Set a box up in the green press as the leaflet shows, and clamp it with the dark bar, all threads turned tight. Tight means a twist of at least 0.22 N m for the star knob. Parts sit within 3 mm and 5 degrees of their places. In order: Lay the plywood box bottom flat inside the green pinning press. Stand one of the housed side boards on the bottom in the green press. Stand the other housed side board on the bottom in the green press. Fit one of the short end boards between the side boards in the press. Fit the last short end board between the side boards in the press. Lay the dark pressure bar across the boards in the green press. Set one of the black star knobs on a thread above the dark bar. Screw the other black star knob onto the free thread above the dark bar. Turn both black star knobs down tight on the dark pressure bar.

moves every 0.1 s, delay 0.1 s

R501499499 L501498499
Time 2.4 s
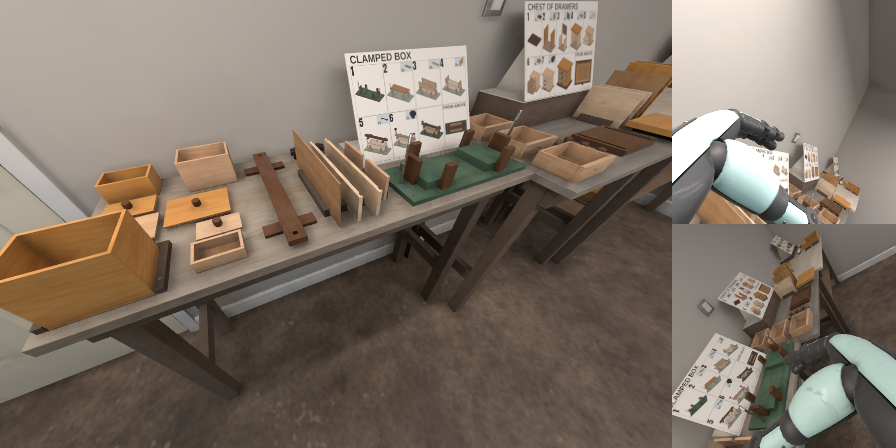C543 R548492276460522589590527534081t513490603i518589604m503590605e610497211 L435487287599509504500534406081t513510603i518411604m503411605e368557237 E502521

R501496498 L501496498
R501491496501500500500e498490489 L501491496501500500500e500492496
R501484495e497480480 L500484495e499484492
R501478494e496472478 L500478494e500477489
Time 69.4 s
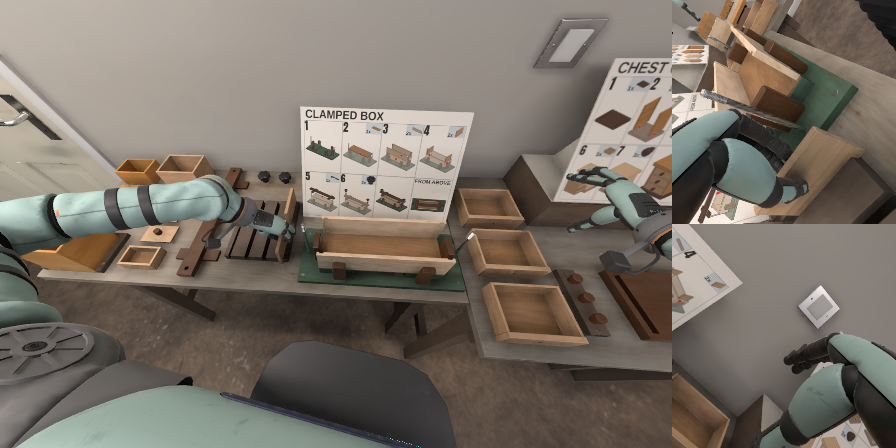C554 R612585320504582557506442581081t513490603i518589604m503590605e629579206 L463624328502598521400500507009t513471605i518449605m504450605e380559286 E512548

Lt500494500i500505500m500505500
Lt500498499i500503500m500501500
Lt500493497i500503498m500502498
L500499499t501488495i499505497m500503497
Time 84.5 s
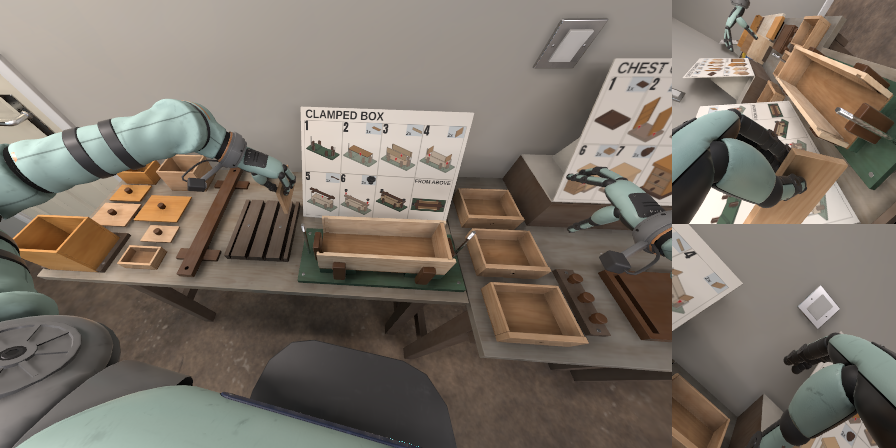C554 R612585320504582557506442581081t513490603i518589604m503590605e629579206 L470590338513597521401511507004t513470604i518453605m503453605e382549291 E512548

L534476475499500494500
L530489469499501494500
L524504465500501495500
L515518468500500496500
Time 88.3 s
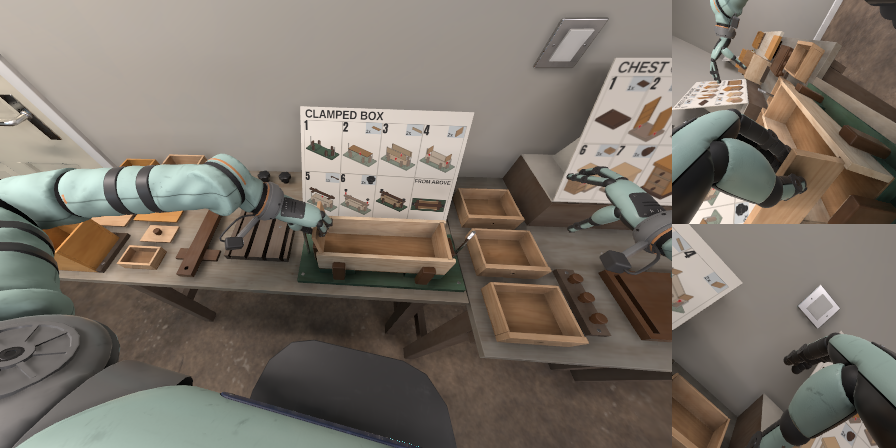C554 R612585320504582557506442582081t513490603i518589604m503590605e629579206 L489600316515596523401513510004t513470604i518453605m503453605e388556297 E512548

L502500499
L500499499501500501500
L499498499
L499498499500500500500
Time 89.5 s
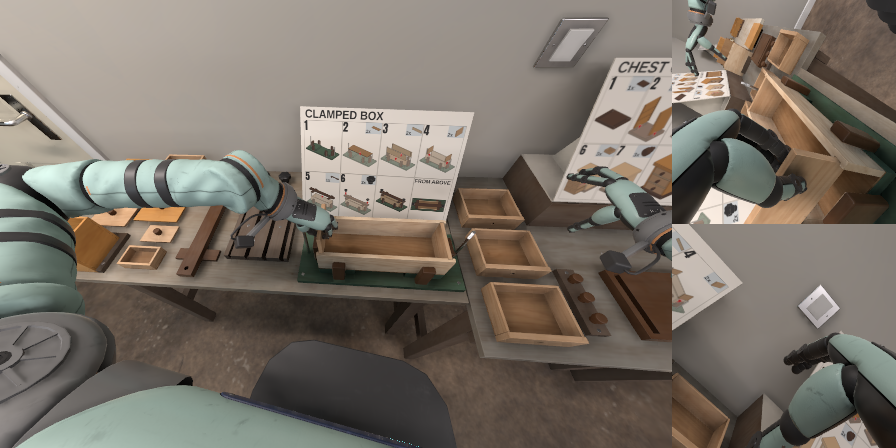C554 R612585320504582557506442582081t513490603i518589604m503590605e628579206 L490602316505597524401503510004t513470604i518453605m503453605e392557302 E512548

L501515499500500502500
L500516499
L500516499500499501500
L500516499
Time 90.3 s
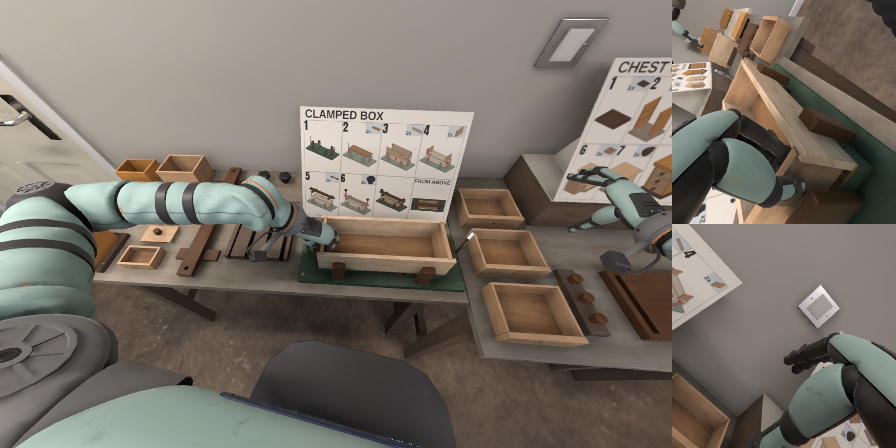C554 R612585320504582557506442582081t513490603i518589604m503590605e629579206 L491615316502597524400500510004t513470604i518453605m503453605e395565302 E512548

hold
Lt501494498i499504499m500503499
Lt501500500i500501500m500501500
Lt500501500i500499500m500499500
Lt500501500i500498500m500498500
Lt500502500i500497500m500497500
Lt500502500i500497500m500497500
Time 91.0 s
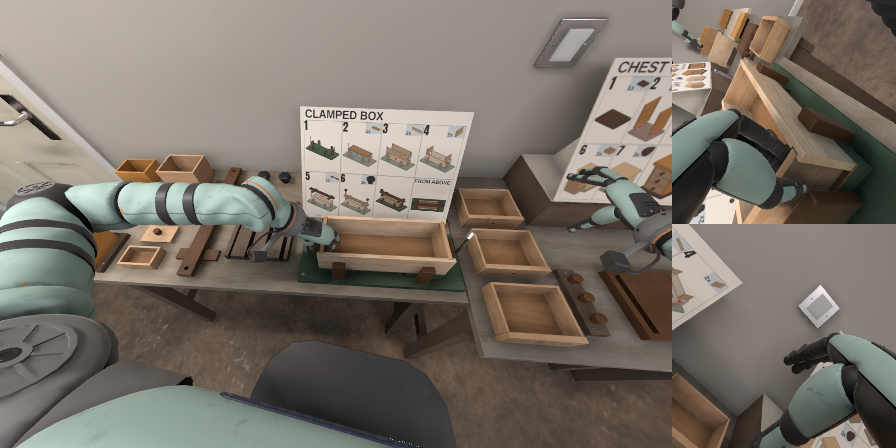C554 R612585320504582557506442581081t513490603i518589604m503590605e628579206 L491615316502597524400500510009t513472605i518451605m503451606e395565302 E512548

Lt500508500i500492500m500491500
Lt500513500i500487500m500486500
Lt500517500i500483500m500484500
Lt500518500i500481500m500482500
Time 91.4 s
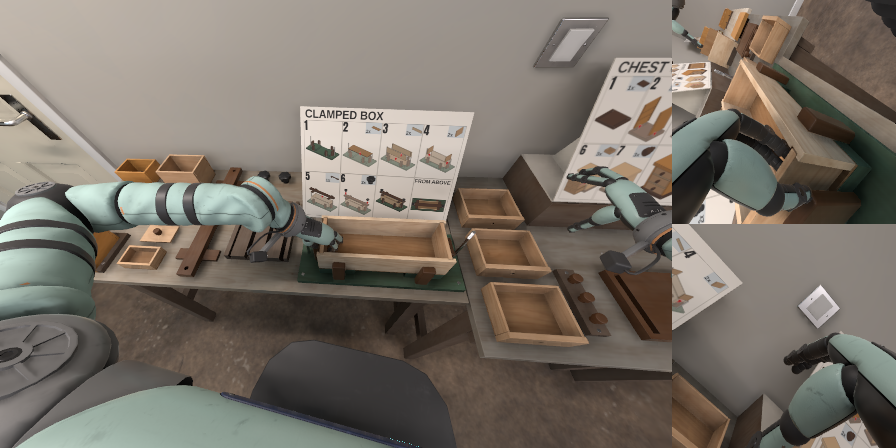C554 R612585320504582558506442581081t513490603i518589604m503590605e628579206 L491615316502597524400500510027t513481605i518441605m503441606e395565302 E512548

Li500486500m500486500
hold
hold
hold
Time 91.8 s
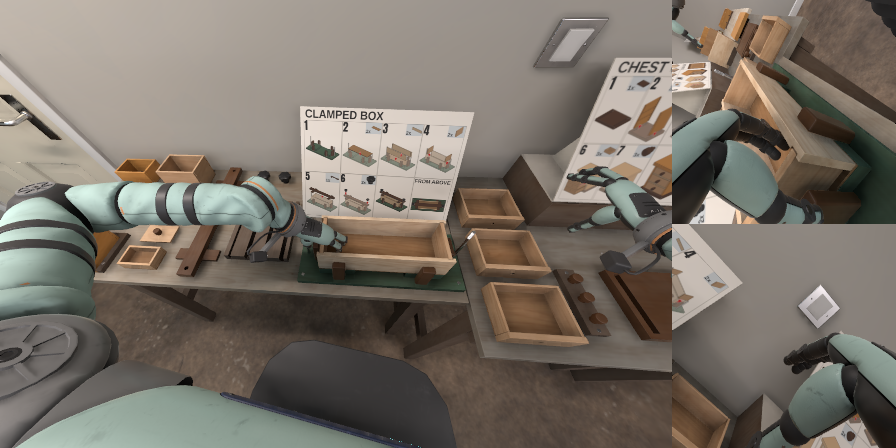C554 R612585320504582557506442581081t513490603i518589604m503590605e628579206 L491615316502597524400500510059t513496605i518425606m503424606e395565302 E512548

hold
Lt500501500
L499494499
L499484499
L499471499
L499459500
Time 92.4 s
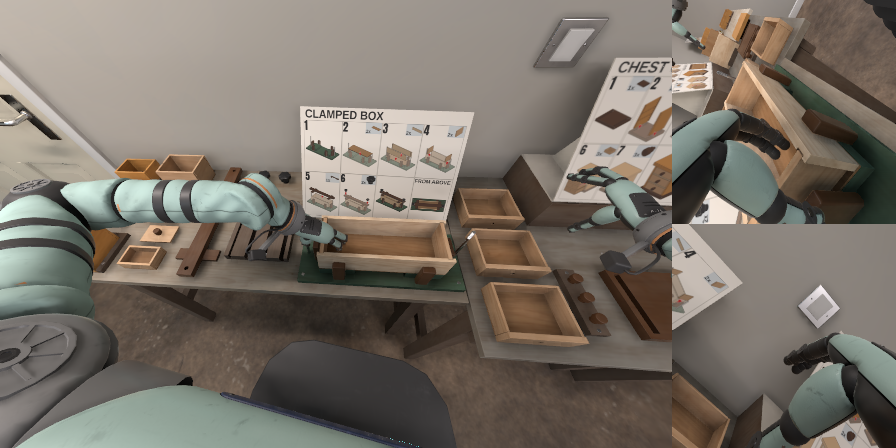C554 R612585320504582557506442581081t513490603i518589604m503590605e629579206 L491610316502597524400500510060t513497605i518425606m503424606e394561303 E512548

L491456504501500500500
L477462511502500499500
L465471517502500499500
L458480520502499500500
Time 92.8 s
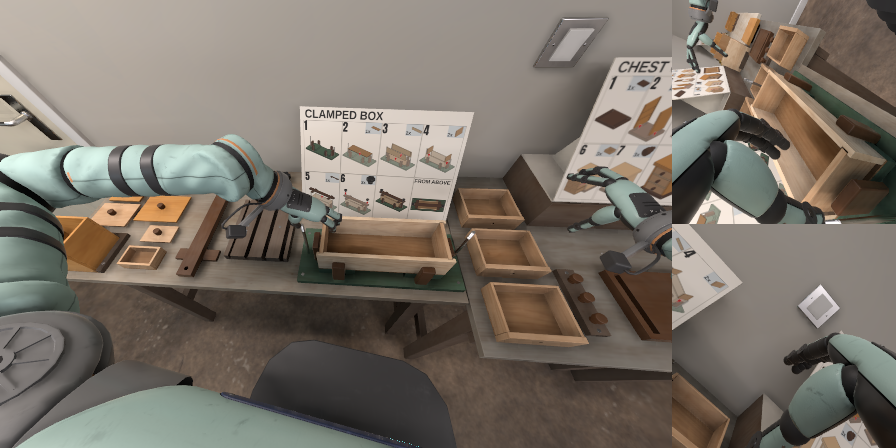C554 R612585320504582558506442581081t513490603i518589604m503590605e628579206 L486595318503597526400500510060t513497605i518425606m503424606e389550300 E512548

L454489521502499500500
L452497521502500500500
L452504520502500500500
L453510519502499500500
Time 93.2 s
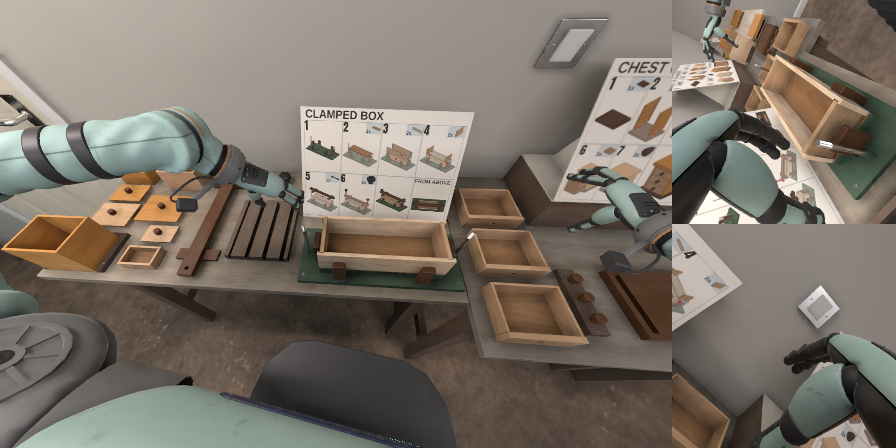C554 R612585320504582558506442581081t513490603i518589604m503590605e629579206 L464590329503596529400501509060t513497605i518425606m503424606e377539282 E512548

L453514517
L453516516502500501500
L453518516502500501500
L454519515
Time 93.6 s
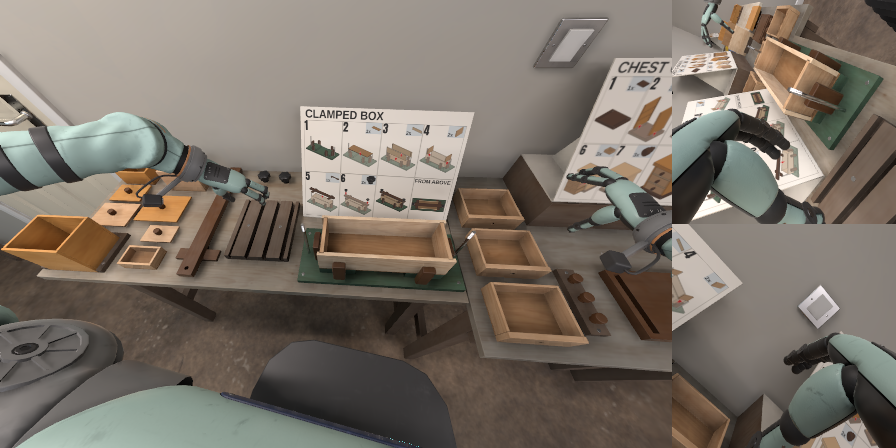C554 R612585320504582558506442581081t513490603i518589604m503590605e629579206 L444597337503595531400501508060t513497605i518425606m503424606e374535273 E512548

L455520514502500501500
L455520514
L455521514
L455521514502499500500
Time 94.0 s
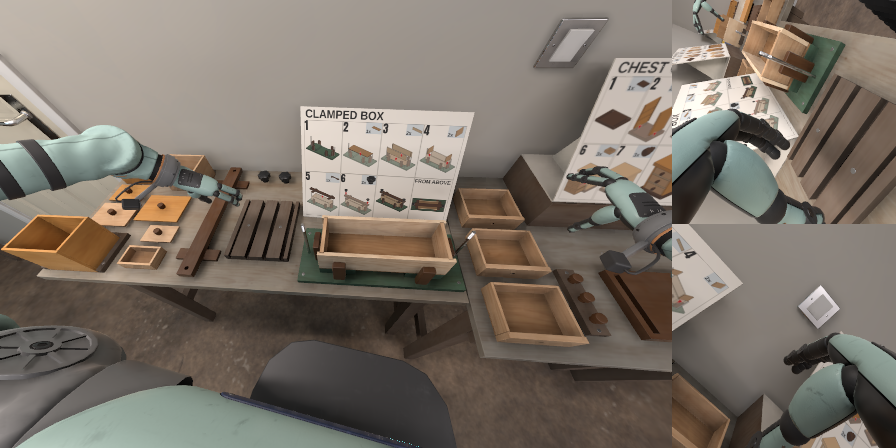C554 R612585320504582558506442581081t513490603i518589604m503590605e629579206 L424606344503595532400501508060t513497605i518425606m503424606e373538272 E512548

L458523515
L465526515
L475525513501500501500
L488521509
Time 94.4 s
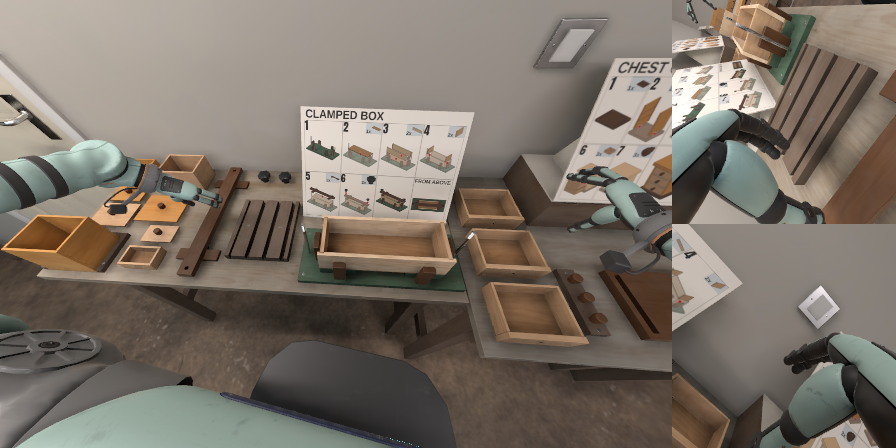C554 R612585320504582558506442581081t513490603i518589604m503590605e629579206 L408616350504594534400501507060t513497605i518425606m503424606e373545274 E512548

L497513505
L501504501
hold
hold
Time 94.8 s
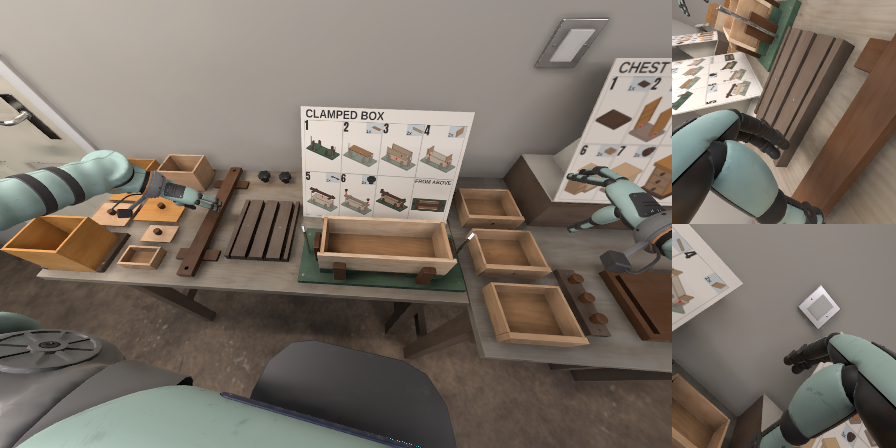C554 R612585320504582557506442582081t513490603i518589604m503590605e629579206 L405622353503594534400501507060t513497605i518425606m503424606e374551276 E512548

L500499499
L500503501t500497500i500504500m500505500e500510500
L501510504e502518503
L501515506t500497500i500504500m500505500e504522506
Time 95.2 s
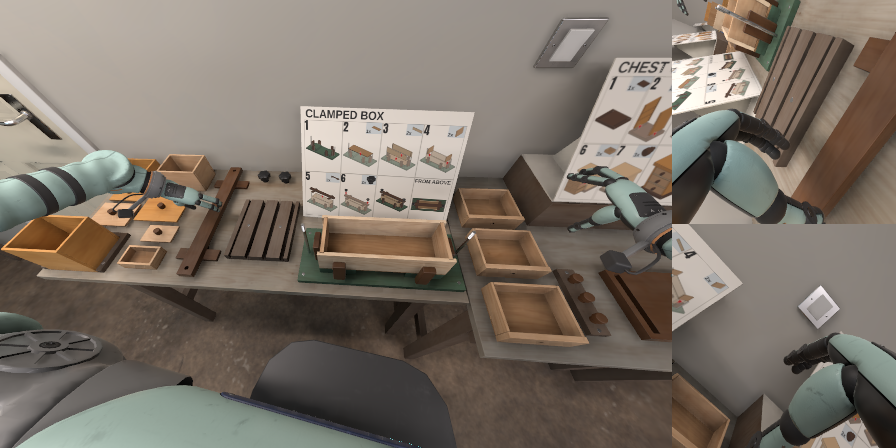C555 R612584320504582557506442582081t513490603i518589604m503590605e629579206 L405624353503594534400500507057t513496605i518427606m503426606e374555277 E512548

L501517506500500501500t500497500i500504500m500505500e505524505
L501518505t500497500i500504500m500505500e505525503
L501515505t500497500i500505500m500506500e506522505
L501510503t500497500i500505500m500506500e505515503
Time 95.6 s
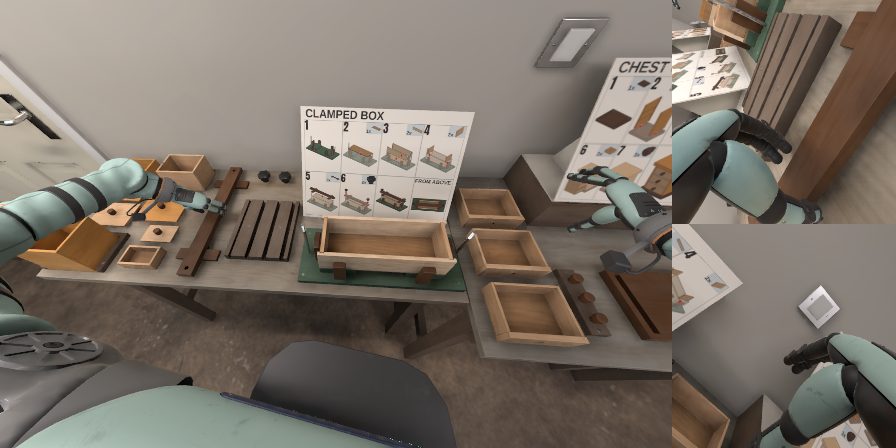C554 R612585320504582557506442582081t513490603i518589604m503590605e629579206 L405632356503594534400500508049t513493605i518431606m503432606e376565279 E512548

Lt500496500i500505500m500506500e502507501
Li500505500m500506500
L499498499t500496500i500506500m500501500
Lt500496500i500506500m500500499
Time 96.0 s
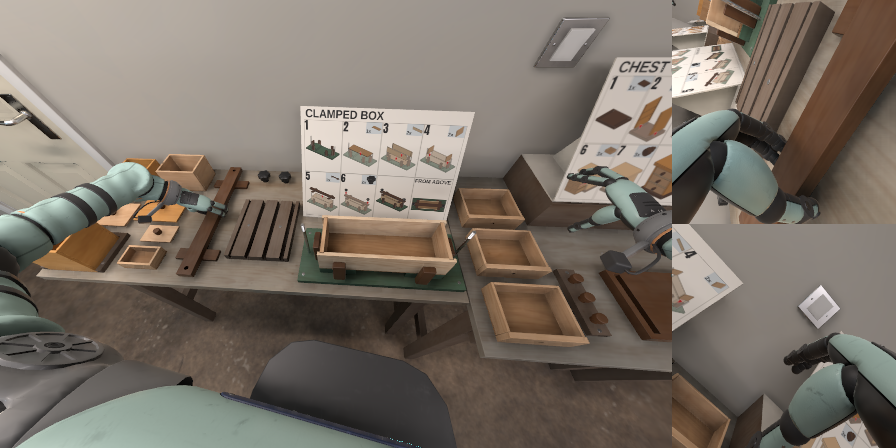C554 R612585320504582557506442582081t513490603i518589604m503590605e629579206 L405634357502594534400500508040t513490605i518437606m503437606e377567279 E512548

Lt500500499i500501500m500502499
Lt500494499i500505499m500505499
Lt501487498i499509498m500507499
Lt501481497i499512497m501507498
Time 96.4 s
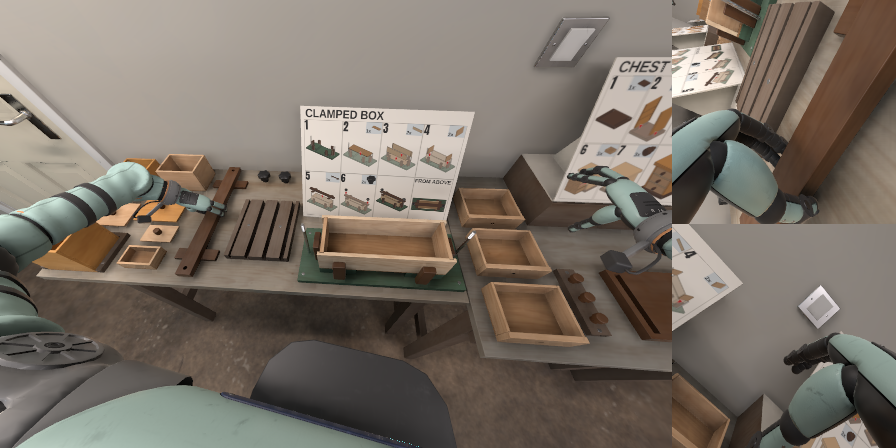C554 R612585320504582557506442582081t513490603i518589604m503590605e629579206 L405634357502594534400500508035t513488604i518440605m503440605e377567279 E512548

hold
Lt501480497i500512497m501508498
L501498499m500508498
hold
Lt501481496
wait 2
L501488499
L501475499
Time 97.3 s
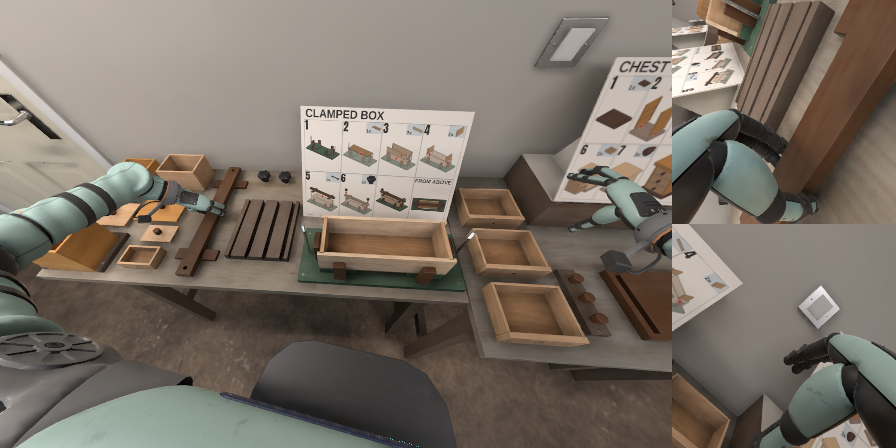C554 R612585320504582557506442582081t513490603i518589604m503590605e629579206 L405634357502594534400500507035t513488604i518440605m503440606e377567279 E512548

L504462499500498500500
L509454498500496500500
L520452497500492500500
L530455496500488499500
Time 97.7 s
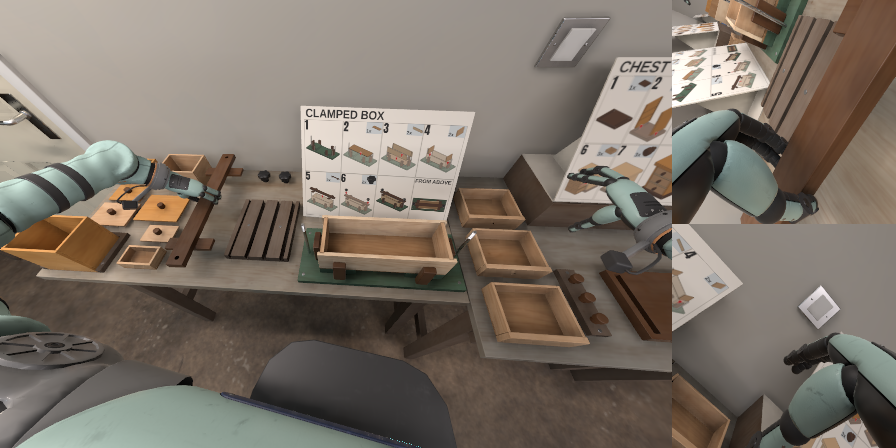C554 R612585320504582557506442581081t513490603i518589604m503590605e629579206 L410615357499594534400499500035t513488604i518440605m503440606e374553276 E512548

L535459496500486499500
L538461496500485500500
L542464494500484500500
L544468492500484499500
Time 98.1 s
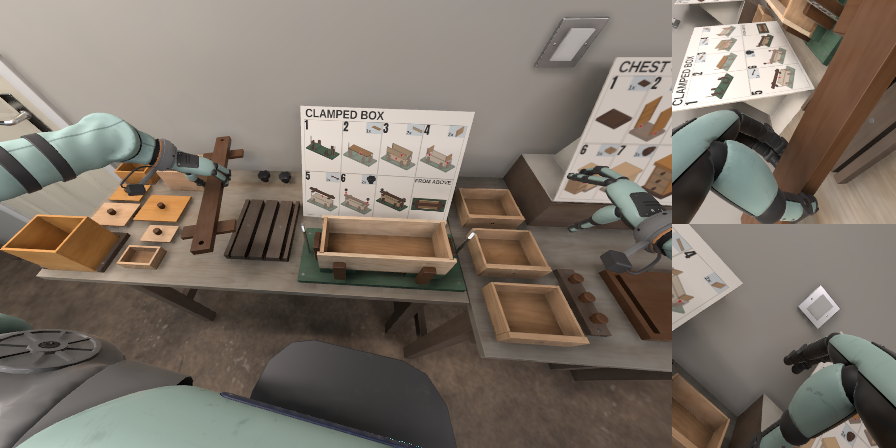C554 R612585320504582557506442582081t513490603i518589604m503590605e629579206 L423600356492594534402499480035t513488604i518440605m503440606e373543274 E512548

L546472489500485499500
L547476487500486499500
L548480485500486499500
L549483484499487499500
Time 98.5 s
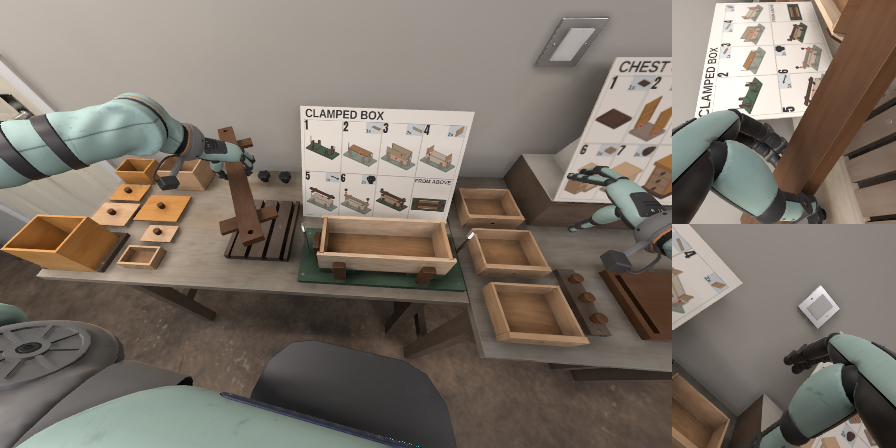C554 R612585320504582557506442582081t513490603i518589604m503590605e629579206 L444589351485594531409499459035t513488604i518440605m503440606e375540278 E512548

L549485483500487499500
L549487483500487499500
L549488482500487499500
L549489482500488499500
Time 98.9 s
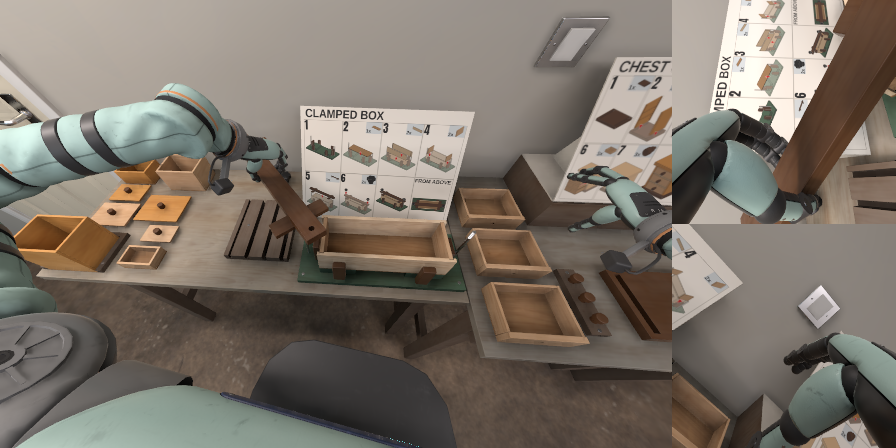C554 R612585320504582557506442582081t513490603i518589604m503590605e629579206 L468583343479594527420499440035t513488604i518440605m503440606e387547297 E512548

L549489482500488499500
L550489481500487500500
L550490481500486500500
L549493481500485500500
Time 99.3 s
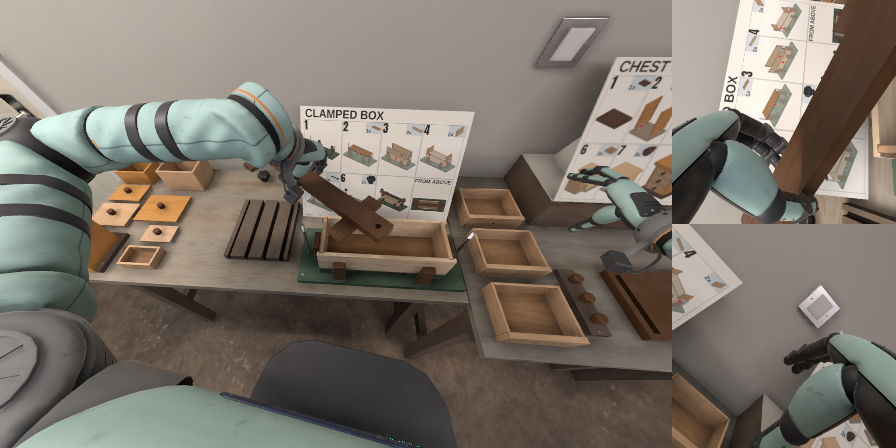C554 R612585320504582557506442582081t513490603i518589604m503590605e629579206 L487580336475594523432499427035t513488604i518440605m503440606e404546311 E512548

L547497481500484500500
L545501482500483499500
L539506483500482499500
L534509484500481499500
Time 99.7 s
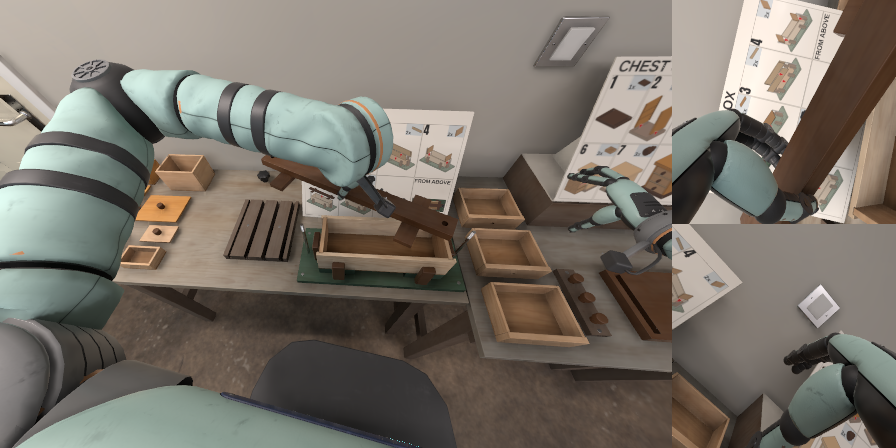C554 R612585319504582557506442582081t513490603i518589604m503590605e628579206 L509581327469594515455499411035t513488604i518440605m503440606e440533321 E512548

L529513486500482499500
L526515487500482499500
L523517488500483499500
L521518489500485499500e540502490
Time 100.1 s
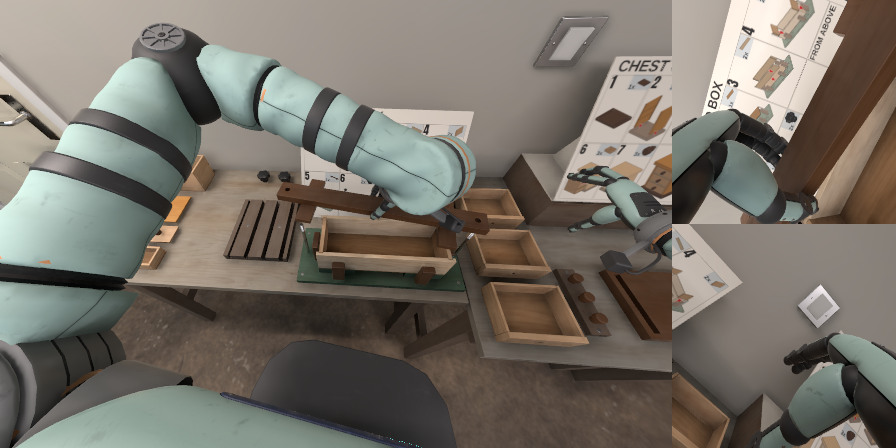C554 R612585320504582557506442582081t513490603i518589604m503590605e628579206 L521589321466594506482499402035t513488604i518440605m503440606e462527317 E512548

L514517492500490500500e527509494
L506514495500495500500e516511497
L501508497500498499500e505508500
hold
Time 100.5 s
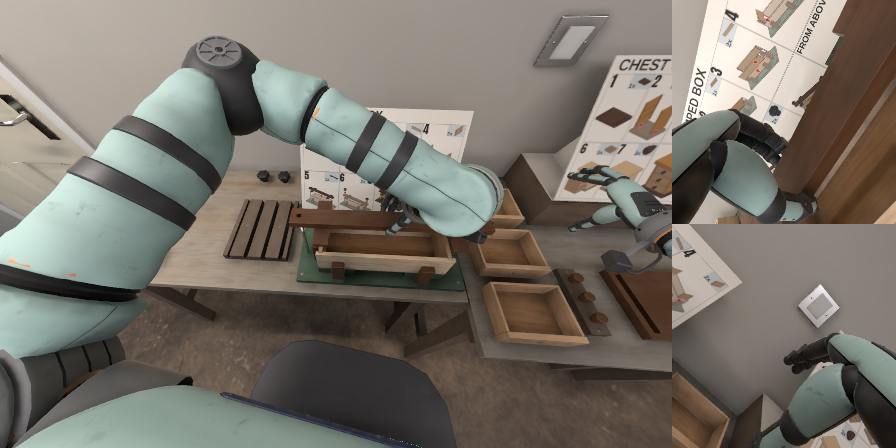C554 R611585319504582557506442582081t513490603i518589604m503590605e628579206 L526596319465594502492499400035t513488604i518440605m503440606e470530315 E512548

hold
hold
L499502500
L498506501
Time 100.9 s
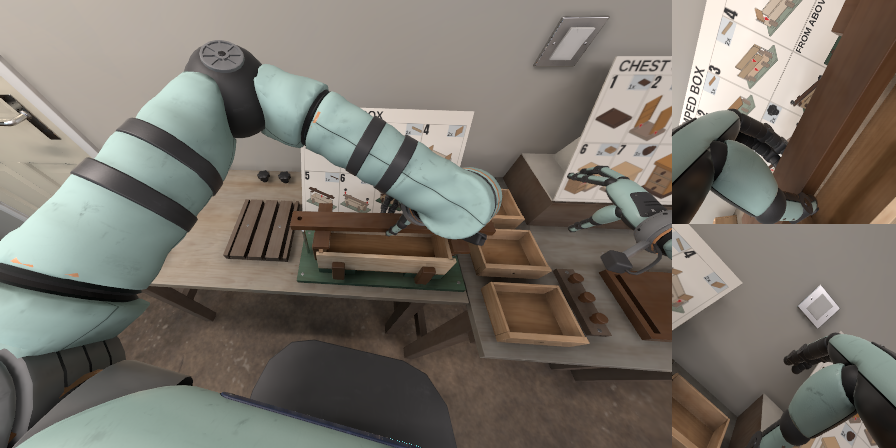C554 R612585320504582558506442581081t513490603i518589604m503590605e628579206 L526596319466594502492499400035t513488604i518440605m503440606e470531316 E512548

L498508501501500499500
L498507501
L498505500
L499503499
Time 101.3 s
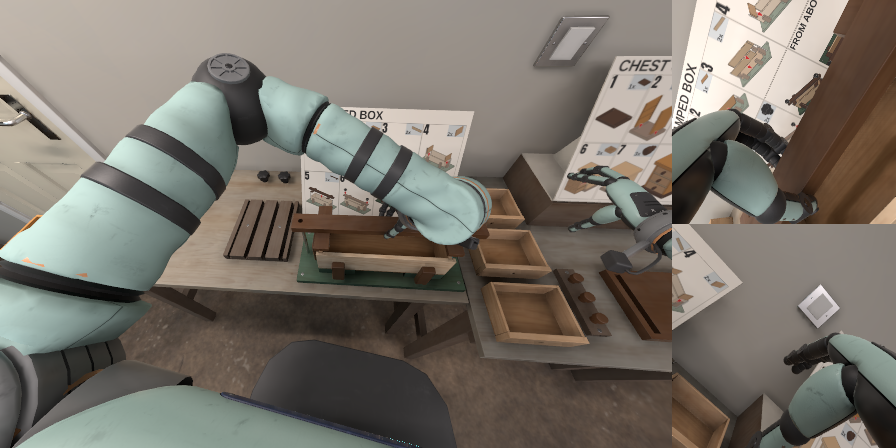C554 R611585319504582557506442582081t513490603i518589604m503590605e628579206 L525600320466594503492500400035t513488604i518440605m503440606e470534316 E512548

L499501499
hold
hold
hold
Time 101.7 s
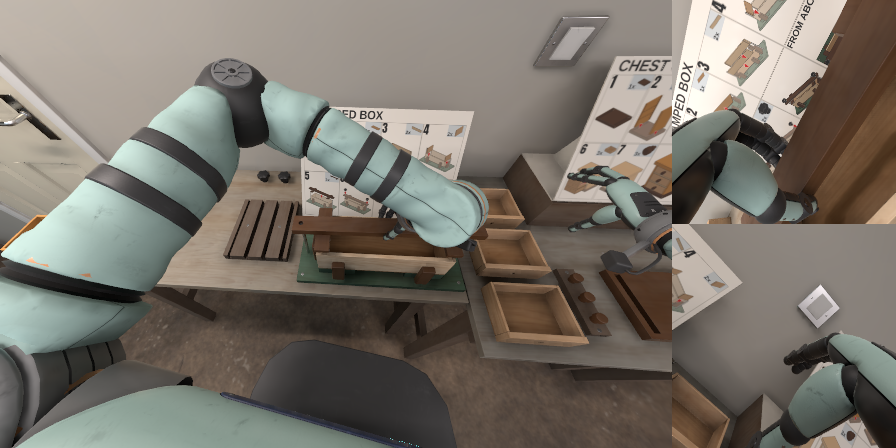C554 R612585319504582557506442581081t513490603i518589604m503590605e628579206 L525601320467594503492500400035t513488604i518440605m503440606e470535316 E512548

hold
hold
L498498499
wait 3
L499503498500501501500
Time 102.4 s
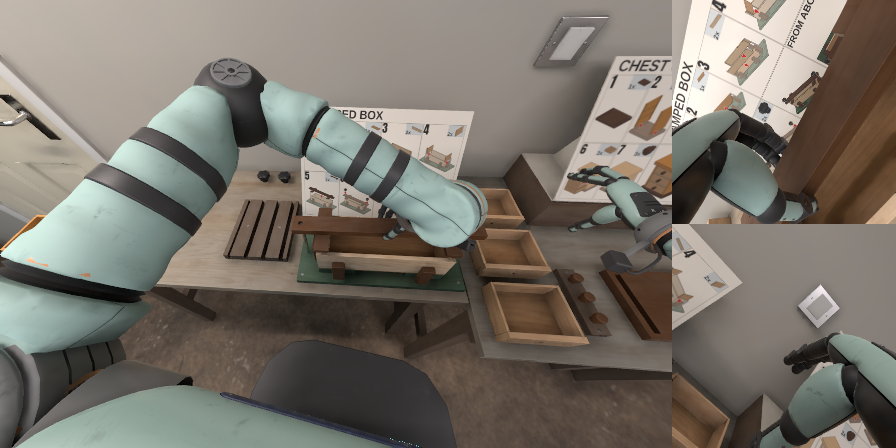C554 R612585319504582557506442581081t513490603i518589604m503590605e628579206 L525601320467594503492500400035t513488604i518440605m503440606e470534316 E512548

L499508498500501502500
L499509499
L499508499
hold
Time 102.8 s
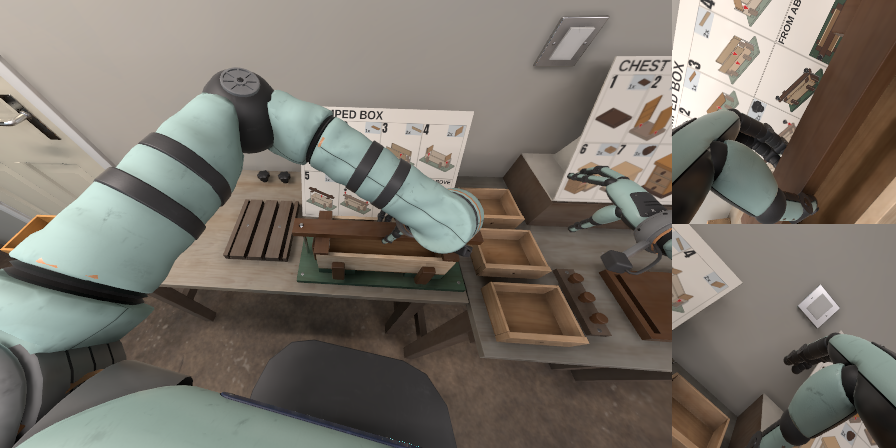C554 R612585319504582557506442581081t513490603i518589604m503590605e628579206 L525605320465594503491500400035t513488604i518440605m503440606e471537316 E512548

L499499499t499481497m500509497
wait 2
L499499499t500490499i500506499m500504499
Lt501500500i501500500m501500500
Lt500501500i500499500m500499500
Lt500501500i500498500m500498500
Lt500502500i500498500m500498500
Lt500502500i500497500m500497500
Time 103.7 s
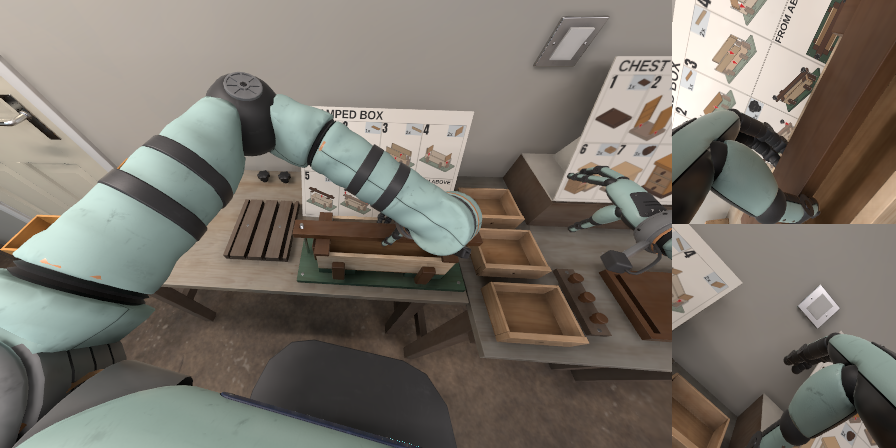C554 R612585320504582557506442581081t513490603i518589604m503590605e628579206 L525606320465594503491500400040t513490605i519438606m503438606e472538316 E512548

Lt500507500i500490500m500490500
Lt500508500i499488500m500488500
Lt500505500
Lt500501500
hold
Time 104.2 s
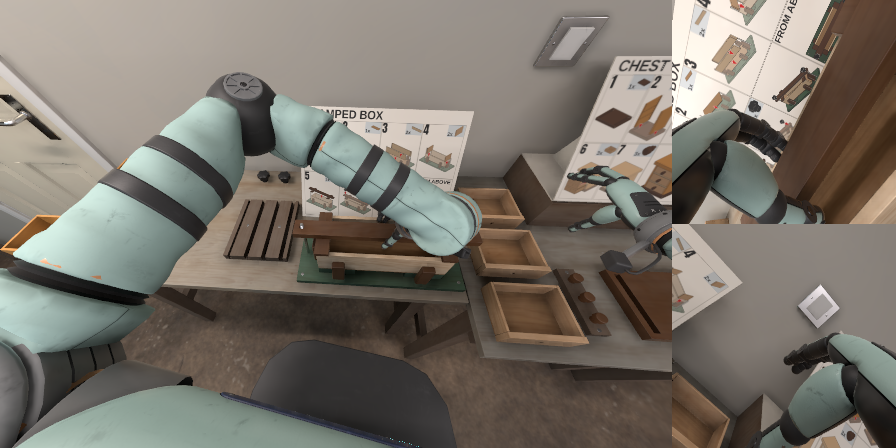C554 R612585320504582558506442581081t513490603i518589604m503590605e628579206 L525606320465594503491500400058t513497605i518426606m503426606e472538316 E512548

hold
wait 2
L500493499
L504484499e503494498
L497479502500502500500e494492501
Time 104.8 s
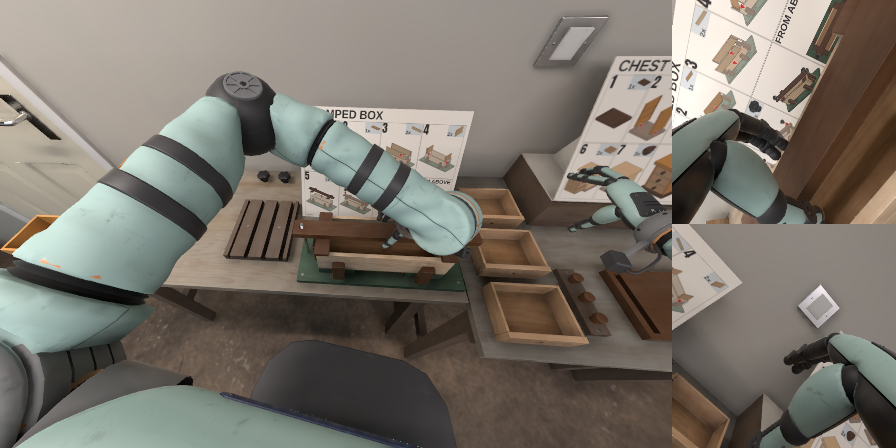C554 R612585320504582557506442581081t513490603i518589604m503590605e628579206 L526604320465594503491500400058t513496605i518426606m503426606e472536316 E512548

L480479509500505500500e473491508
L464484515500507499500e457497512
L454493517500508499500e445506513
L449498518500508500500e438512510
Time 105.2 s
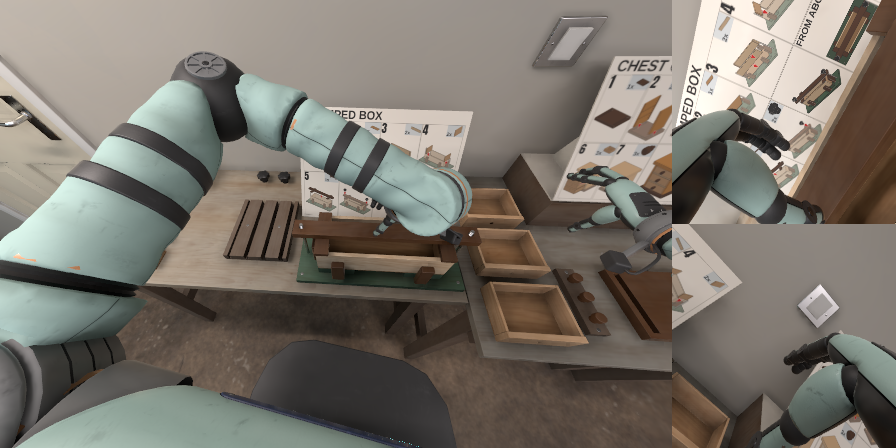C554 R611585320504582558506442581081t513490603i518589604m503590605e628579206 L516597325466594506483500401058t513496605i518425606m503425606e454535321 E512548

L449499518499508500500
L450499518499509500500
L450500518500509500500
L449500518500508500500
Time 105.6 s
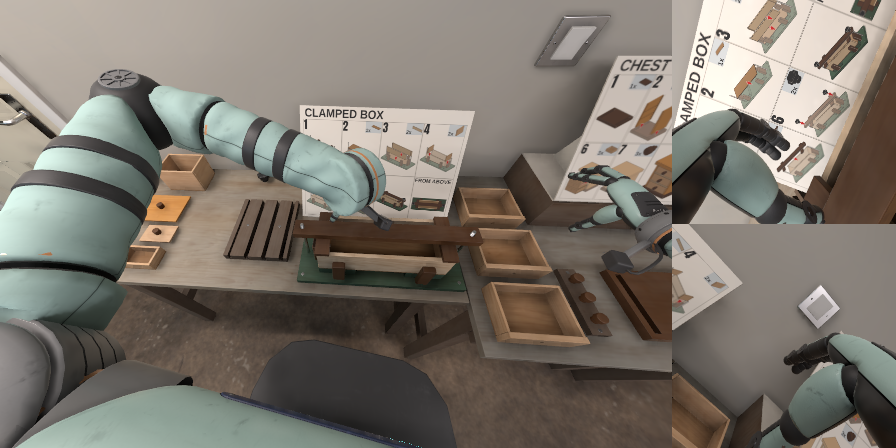C555 R612584319504582558506442581081t513490603i518589604m503590605e628579206 L494597333468594510469499405058t513496605i518425606m503425606e425541319 E512548

L449500519500508499500
L450501520500509499500
L451502522500510500500
L453503525499510500500
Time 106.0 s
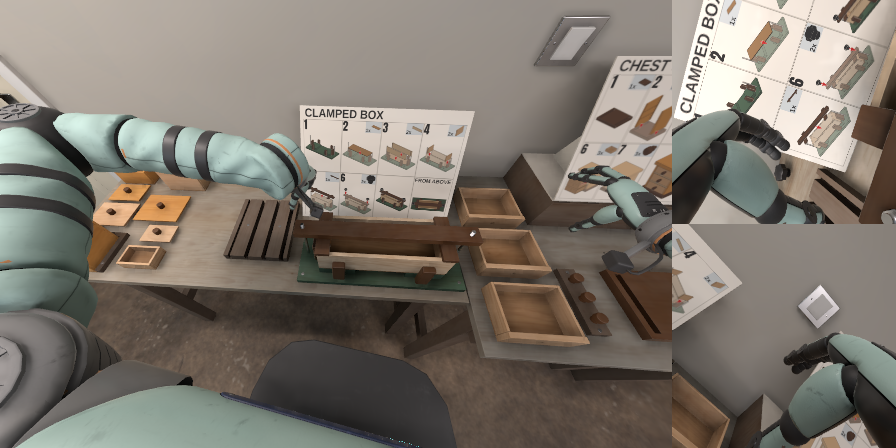C555 R612584319504582558506442581081t513490603i518589604m503590605e629579206 L472598342471595514457500410058t513496605i518425606m503425606e398544307 E512548

L456504529499511499500
L460506533500512499500
L466509537500513499500
L477513542500514498500
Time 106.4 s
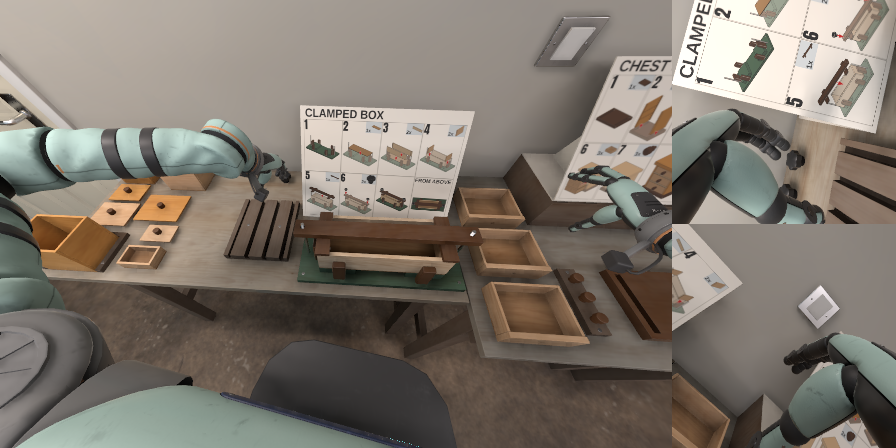C554 R612584320504582558506442581081t513490603i518589604m503590605e629579206 L456600355474595517444499417058t513496605i518425606m503425606e388543298 E512548

L491517545500513498500
L504519546500512499500
L513520546500512499500
L515522543500511498500
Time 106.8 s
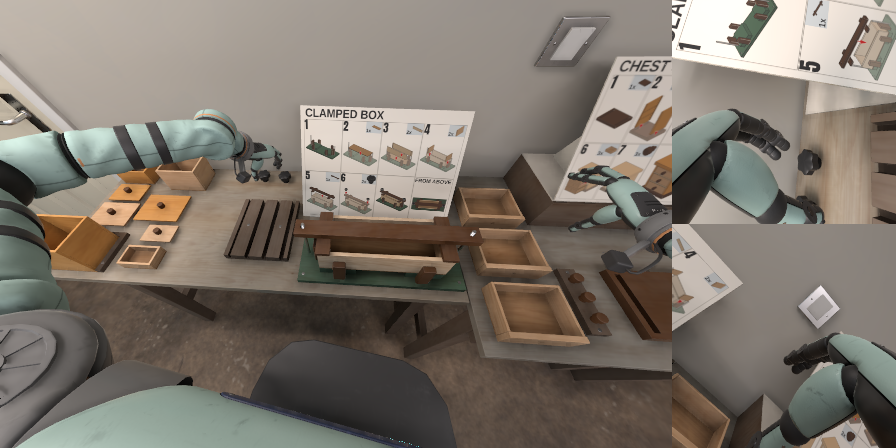C555 R612584320504582557506442582081t513490603i518589604m503590605e629579206 L451609377479596520427499432058t513496605i518425606m503425606e394551304 E512548

L513525538500510499500
L509525528501507499500
L505521515501504499500
L502514505
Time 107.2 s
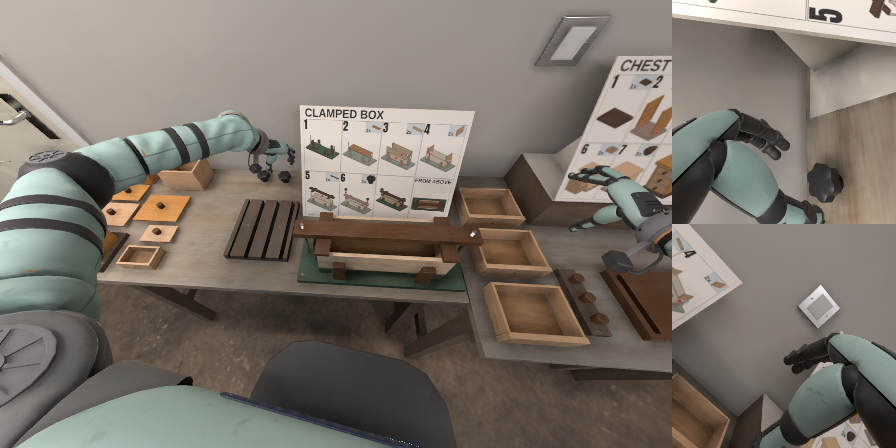C555 R612584319504582557506442582081t513490603i518589604m503590605e628579206 L455619391483596522419500441058t513496605i518425606m503425606e403558310 E512548

L502506500
hold
L501498499
hold
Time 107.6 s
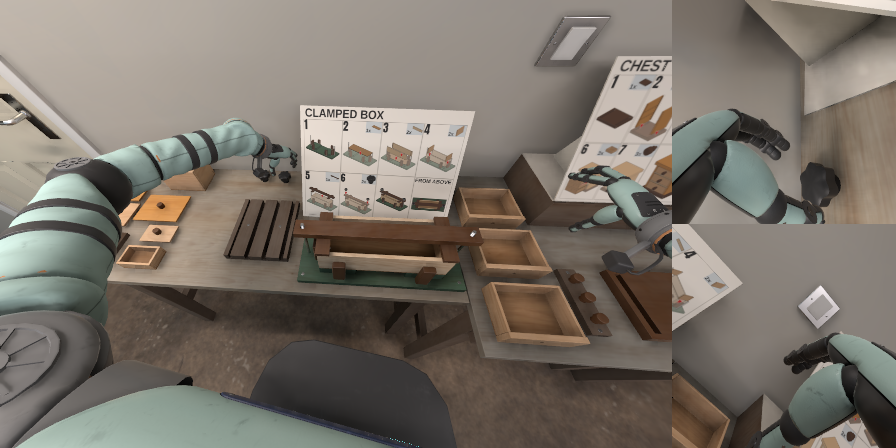C555 R612584319504582558506442581081t513490603i518589604m503590605e629579206 L456623393484596523419500442058t513496605i518425606m503425606e406561311 E512548

L500504500t500496500i500504500m500505500
L498513502
L497519504e511510503
L497520504500499500500t500497500i500504500m500505500
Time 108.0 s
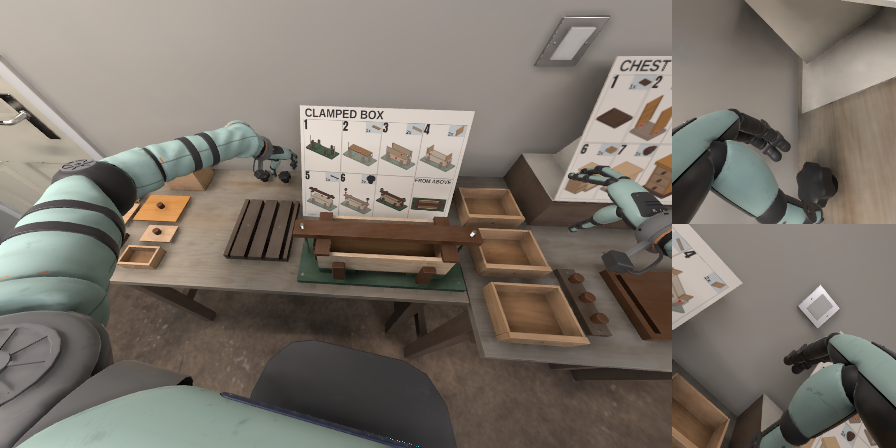C555 R612584319504582557506442581081t513490603i518589604m503590605e629579206 L455626394484596523419500442053t513494605i518428606m503429606e407563311 E512548

L498514502t500496500i500504500m500506500
L499505500i500504500
Lt500496500i500505500m500506500
Lt499496500i500505500m500506500
